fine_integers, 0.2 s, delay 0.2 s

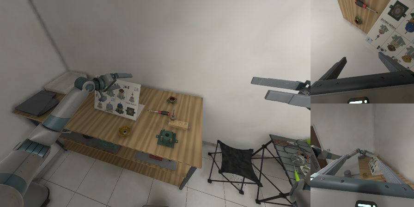R 442 -312 1435, 35 93 -7, 89 -36 -27, 128. L 802 232 1201, 77 -48 -42, 7 71 -70, 128. Base. Head 2 44. Camera 138 2 1652, 72 2 -70, 3 -100 0
44215,-31151,143478,-16054,-8132,-12367,12800,80237,23179,120082,-3344,20970,-8982,12800,0,0,0,341,7679

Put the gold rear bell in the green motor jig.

44218,-31149,143493,-16047,-8144,-12378,12800,80125,21308,114361,6181,18074,-1992,12800,0,0,0,341,7679
